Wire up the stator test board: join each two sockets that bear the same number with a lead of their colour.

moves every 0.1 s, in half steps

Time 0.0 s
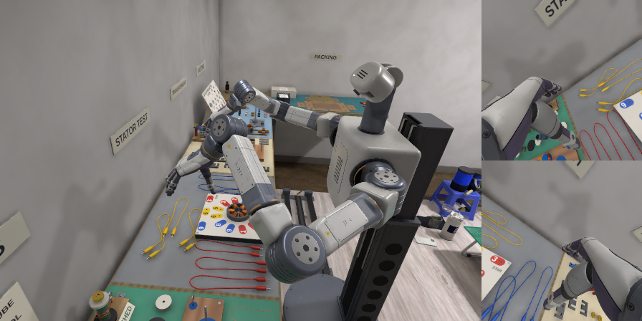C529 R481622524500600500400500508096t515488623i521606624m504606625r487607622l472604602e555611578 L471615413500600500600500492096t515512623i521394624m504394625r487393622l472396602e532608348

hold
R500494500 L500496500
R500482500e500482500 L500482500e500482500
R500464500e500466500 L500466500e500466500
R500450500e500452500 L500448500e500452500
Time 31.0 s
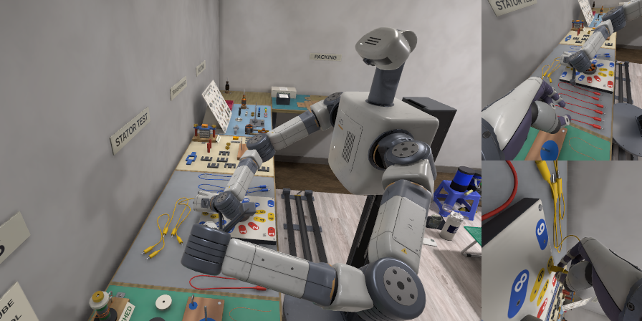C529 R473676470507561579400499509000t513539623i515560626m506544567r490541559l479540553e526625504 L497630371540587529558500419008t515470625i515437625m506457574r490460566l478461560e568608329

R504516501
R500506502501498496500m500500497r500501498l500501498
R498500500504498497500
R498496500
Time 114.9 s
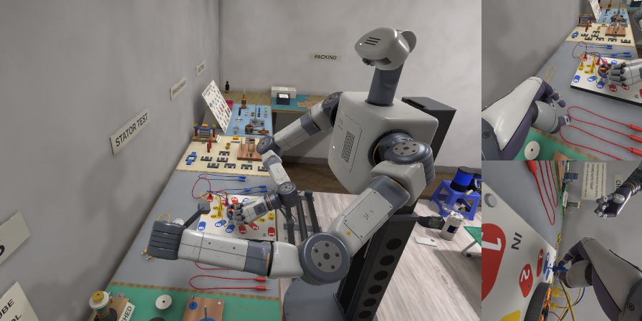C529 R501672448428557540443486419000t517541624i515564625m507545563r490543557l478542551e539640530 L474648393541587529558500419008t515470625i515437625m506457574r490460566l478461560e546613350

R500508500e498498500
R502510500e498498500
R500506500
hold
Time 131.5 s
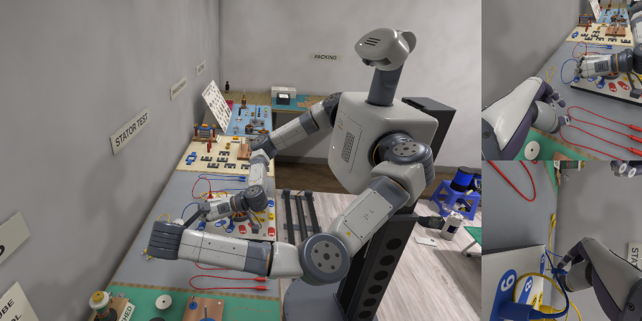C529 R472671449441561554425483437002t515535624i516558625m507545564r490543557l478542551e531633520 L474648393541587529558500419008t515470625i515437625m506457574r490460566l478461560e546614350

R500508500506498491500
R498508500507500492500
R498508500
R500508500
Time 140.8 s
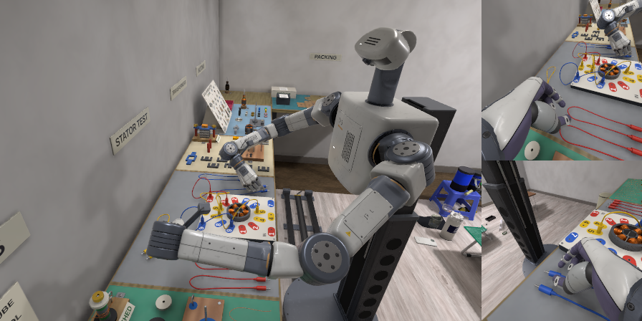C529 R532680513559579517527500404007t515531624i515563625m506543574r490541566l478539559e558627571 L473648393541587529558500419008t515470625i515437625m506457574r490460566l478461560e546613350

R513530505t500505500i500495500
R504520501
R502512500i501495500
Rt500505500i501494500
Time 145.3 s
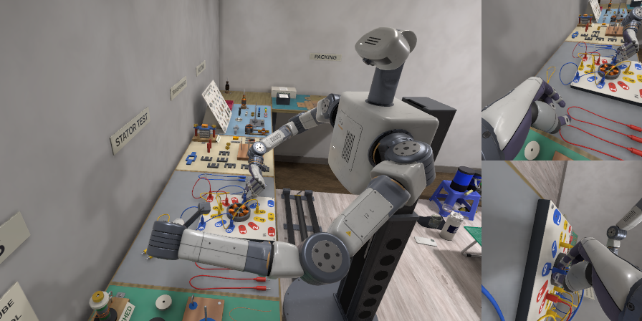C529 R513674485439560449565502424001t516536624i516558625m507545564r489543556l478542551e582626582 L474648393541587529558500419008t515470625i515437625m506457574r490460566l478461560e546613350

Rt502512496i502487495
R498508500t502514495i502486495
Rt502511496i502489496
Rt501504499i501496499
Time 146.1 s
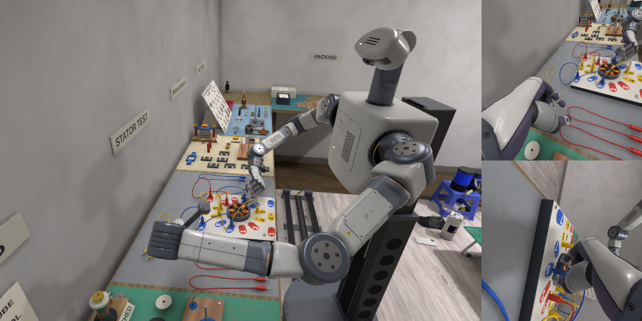C529 R513676485439561449565502424005t517532624i516560625m507545563r489543556l478542551e582627581 L473648393541587529558500419008t515470625i515437625m506457574r490460566l478461560e546613350

R500498500502500498500t500499500i500501500
R497490496504500491500m500500501
R492480493509500486500t499500500m500500502r501498503l500499501
R493484495508502488500m500499507r500498506l501498505
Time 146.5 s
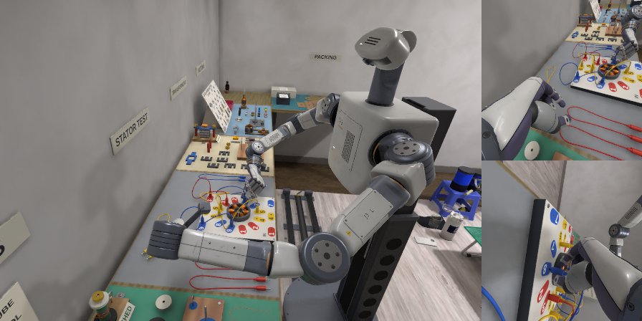C529 R512674485442565451565501424006t516532624i516561625m507545564r490542557l478541551e579626581 L474648393541587529558500419008t515470625i515437625m506457574r490460566l478461560e546613350

Rt499500500m500499505r500499505l500499504
R502500500500500498500t499500500i499500500m500497505r500500503l500499503
Rm499498504r500500502l501498503
Rr500500502
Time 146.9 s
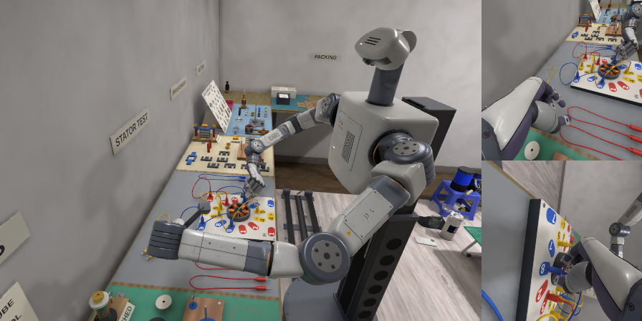C529 R512673485443567452565500424004t515532624i515561625m506542571r490541562l479538556e578626581 L474648393541587529558500419008t515470625i515437625m506457574r490460566l478461560e546613350

Rt500505500i501495500m499502504r500500504l501500504
Rm500502503
Ri501495500
Rt501507498i501492497
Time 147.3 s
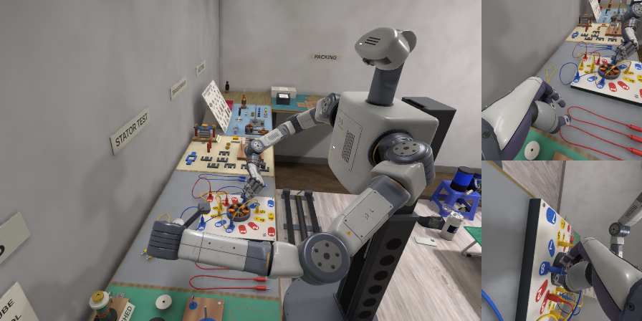C529 R512673485443567452565500424002t515534625i516559626m506544574r490541566l479539560e578626581 L474648393541587529558500419008t515470625i515437625m506457574r490460566l478461560e546613350

Rt502522491i504478490m500500497r500500498l500500498
R498502500t504535483i507466481r500500497
R498504502t505538479i508464478m500500497l501500497
R497510505502500500500i508464478m500500497r500500497l501501497
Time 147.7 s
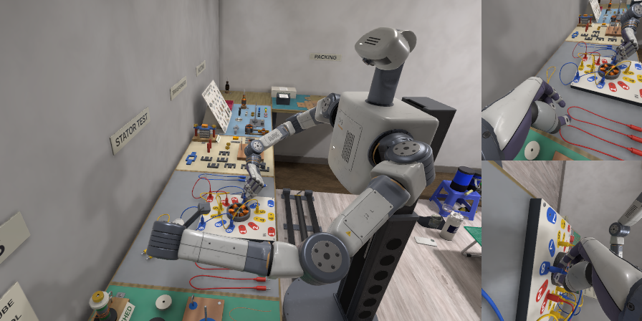C529 R512674485443567452565500424000t515537624i516557625m506544571r490541563l479539557e578626581 L474648393541587529558500419008t515470625i515437625m506457574r490460566l478461560e546613350

R497518507504500499500m500500497r500500497
R497528507506502499500t505536480i508463478m500500497l500500498
R495530507m500500497r500500497l500500498
R495524505
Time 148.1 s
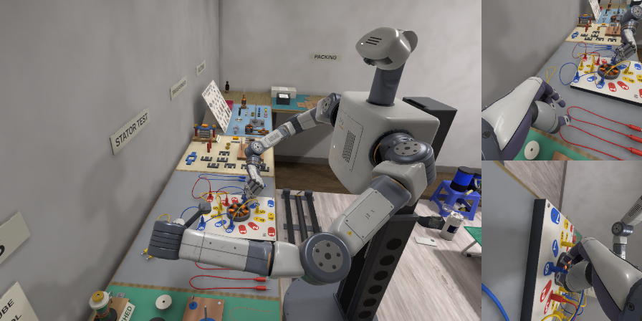C529 R512675485443568453564501423000t514539623i516559626m506544568r490541560l479540554e578627580 L474648393540587529558500419008t515470625i515437625m506457574r490460566l478461560e546613350

R495520505m500500497r500501497l500501498
R498510502502500498500
R500502500500498498500m500500497r500501498l500501498
R502496498498498500500
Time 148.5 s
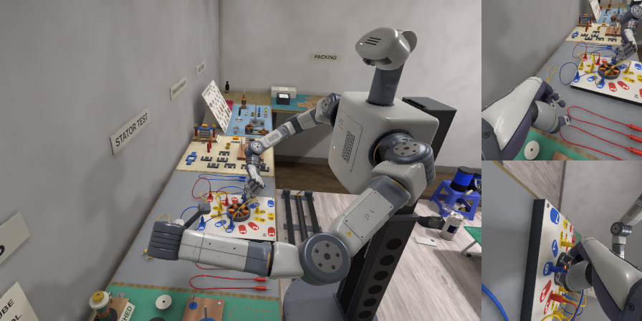C529 R512675485444568452565500424000t515538623i516559625m506544565r490542557l478541552e578627581 L474648393541587529558500419008t515470625i515437625m506457574r490460566l478461560e546613350

hold
R498508502502500500500m500501498r499501499l500501499
R498508502t502519492i504479491m500500499r500501500
R502500500t500499500i500499500m500500501r500500501l500500501
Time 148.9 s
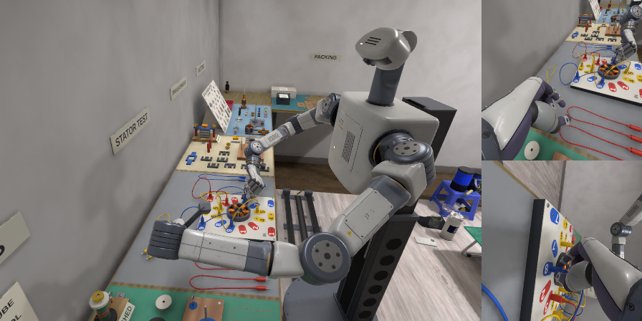C529 R512675485444568452565500424000t515537623i517559626m506545563r490542556l478542551e578627580 L474648393540587529558500418008t515470625i515437625m506457574r490460566l478461560e546613350

R504498499500500500500t500498500i499502500r500499501l500499501
Rt500497500i499504500m500500501
Rt500498499i499504499
R502498500i499503500
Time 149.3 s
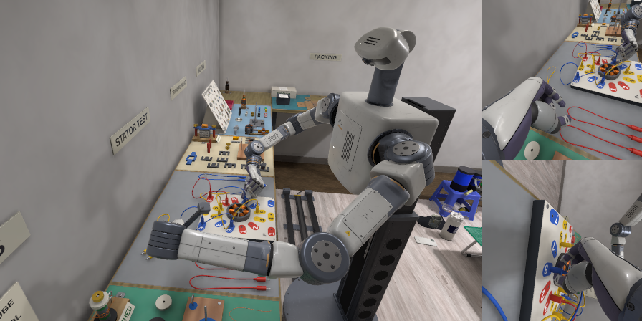C529 R512675485444567452565500424004t515534623i516562626m506544564r490541557l478541552e578627581 L473648393541587529558500419008t515470625i515437625m506457574r490460566l478461560e546613350

Ri499501500
R500498502t500499500
R510488510
R520474518t500498501m500500502r500500502l501500501
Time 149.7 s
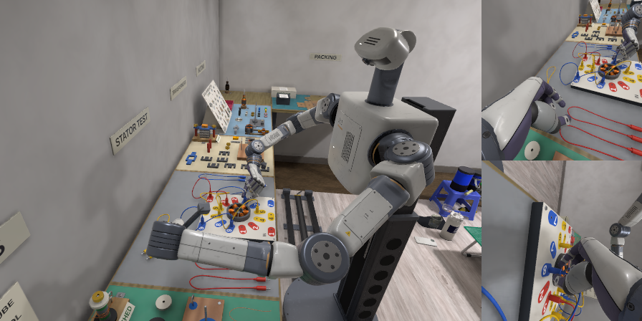C529 R513674485444568452565500424006t515533623i515564626m506544564r490541557l478541552e579626581 L473648393541587529558500419008t515470625i515437625m506457574r490460566l478461560e546613350

R525450521508502488500m500498504r500498503l500500503
R521432520517504474500m500497505r500499506l501499503
R512416516527506462500m500500506
R506416517531506453500m500501505l501498503
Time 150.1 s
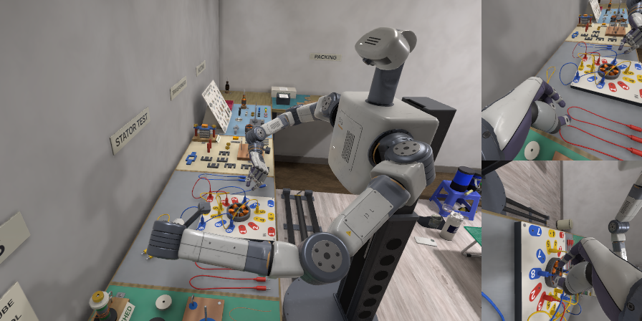C529 R518660490456582463562498422007t515531624i515564626m507542570r490540563l479540555e576617585 L474648393541587529558500419008t515470625i515437625m506457574r490460566l478461560e546613350

R505426534534508448500r500500502
R512448555535508445500m500500502r500500502l501499503
R517470572535508445500m500500502r500500502l500500502
R518488578535508445500
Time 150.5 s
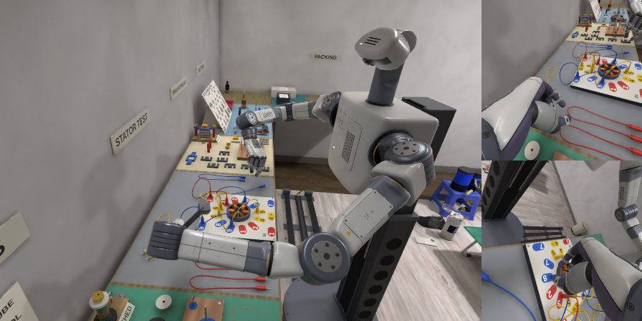C529 R521651502488598486557495418007t515531624i515564626m507543573r490540566l479538558e567612584 L474648393541587529558500419008t515470625i515437625m506457574r490460566l478461560e546613350

R518506576536508447500
R517524572536508447500l500500501
R517546562535508445500
R515564550535508445500
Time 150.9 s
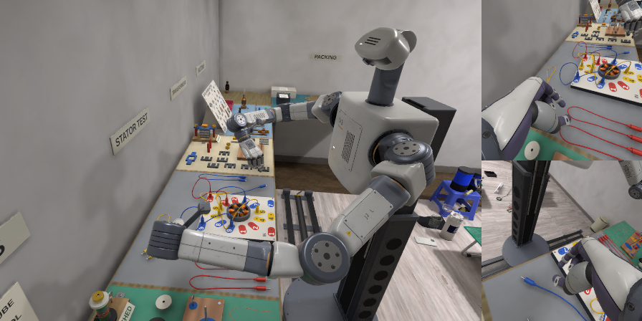C529 R526657516523597509550496414007t515531624i515563626m507543574r490540566l478539559e563613582 L474648393541587529558500419008t515470625i515437625m506457574r490460566l478461560e546613350

R511580532536506447500e459538460
R506588519534506450500
R506586509528506459500
R506574507519504474500
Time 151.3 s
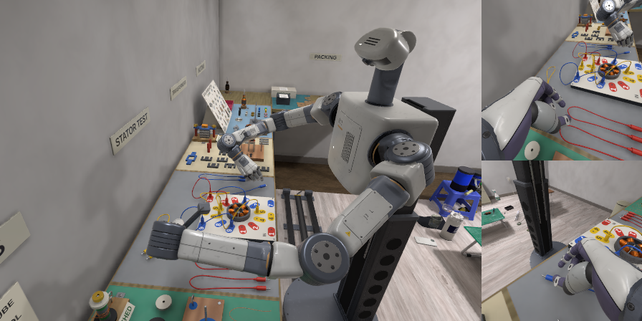C529 R529673521552581526546499411007t515531624i515563626m507543574r490540566l478539559e556621573 L473648393541587529558500419008t515470625i515437625m506457574r490460566l478461560e546613350

R505546505510502488500
R502518502504500497500
hold
R500500500
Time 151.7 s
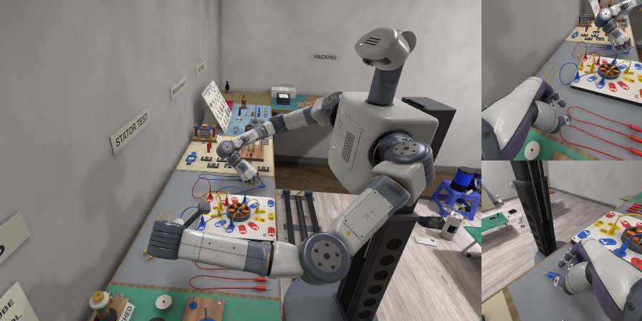C529 R529677521555579528545500411007t515531624i515563626m507543574r490540566l478539559e555624571 L474648393541587529558500419008t515470625i515437625m506457574r490460566l478461560e546613350

hold
R505510503
R516526507
R521536510
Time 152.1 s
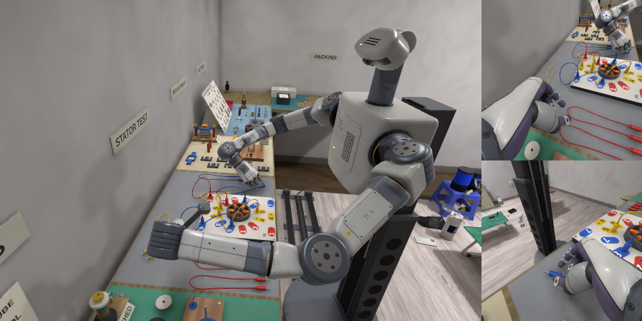C529 R531680522555579528546500411007t515531624i515563626m507543574r490540566l478539559e555624571 L473648393541587529558500419008t515470625i515437625m506457574r490460566l478461560e546613350

R516534509
R507526505t500503501i500495500
R502516502
R502508500t500504500i501494500
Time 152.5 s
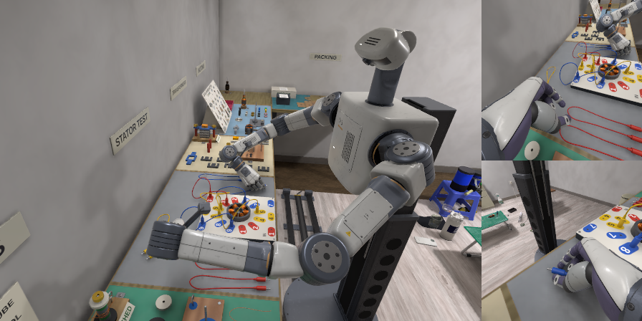C529 R532684523555579528545500411005t516532625i515561626m507543574r490540566l478539559e557625571 L474648393541587529558500419008t515470625i515437625m506457574r490460566l478461560e546613350

Rt499506500i501494500
Ri501494500
R500506502t499504499i501496499
Rt499510496i501490496m500500498r500500498l501501499
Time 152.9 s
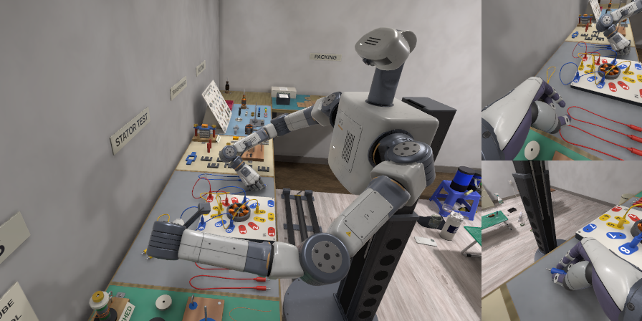C529 R532684523555579528546500411002t517534625i516557626m507543574r490540566l478539559e557625571 L474648393541587529558500419008t515470625i515437625m506457574r490460566l478461560e546613350

R502504502t499516494i502484493m500500497r500500497l501500497
R502486500500502502500t500518493i503483493m500500497l501501497
R500466498501504506500t500519493i503483493m500500497r500500497
R499436496501508516500t501516495i503485495m500500497r500500497l501500497
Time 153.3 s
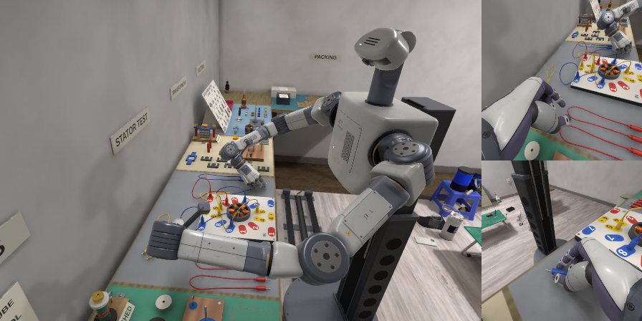C529 R532680522553580528544502410000t515535624i516556626m507543570r490540562l479540556e558624573 L473648393541587529558500419008t515470625i515437625m506457574r490460566l478461560e546613350

R499414494501514526500t501510497i501490496m500500497l500500498
R500390490502520538500t502508498i501492497m500500497r500500497l500500498
R497372484502524549500m500500497r500501497l500500498e541414561
R488370464503526554500t502510497i501490497m500500497l500501498
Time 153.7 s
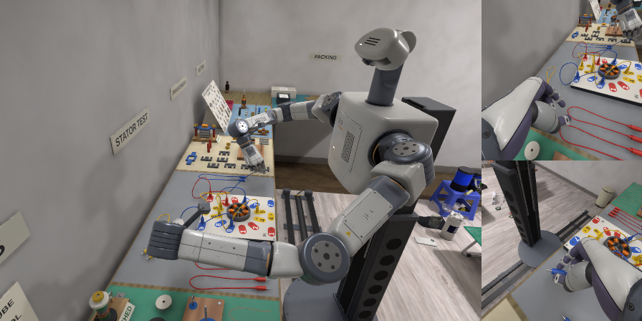C529 R531658520532592524530514405001t516534625i516557626m507543567r490540559l479539553e564612583 L474648393541587529558500419008t515470625i515437625m506457574r490460566l478461560e546613350

R475386438503526554500t502513496i502488496m500500497r500501498l500501498
R460422408503526553500t502514495i502487495r500501498
R446456389503526553500t502516494i502485494m500501498l500501499
R439482378503526553500t503518494i503484494r499501499l500501499
